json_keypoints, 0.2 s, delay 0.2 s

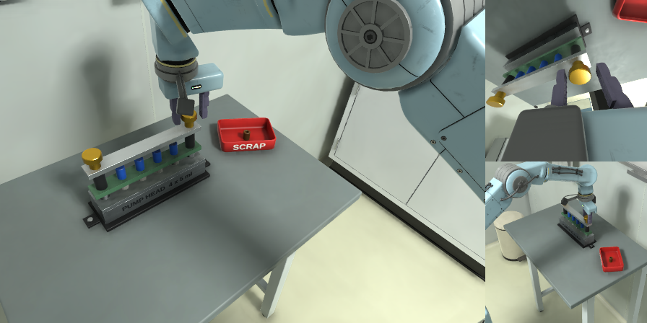R 730 70 149, 0 0 -100, -23 -97 0, 42. Camera 297 335 527, 50 -52 -69, -65 -75 8
{"arm": {"points": [729.3, 69.6, 269.2, 736.5, 99.6, 149.2, 722.7, 39.6, 149.2]}}

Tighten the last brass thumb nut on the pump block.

{"arm": {"points": [714.5, 65.9, 268.7, 696.7, 91.1, 148.7, 732.6, 41.1, 148.7]}}
